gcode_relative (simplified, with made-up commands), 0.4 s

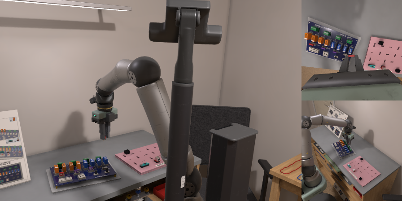R 488 46 155, 0 -1 -100, 23 -97 1, 18. Base. Camera -530 623 625, 75 -61 -25, -62 -78 4

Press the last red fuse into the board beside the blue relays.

G91 G1 X-34.2 Y14.9 Z-20.2 A3.4 B-15.9 C-15.3 S0.0
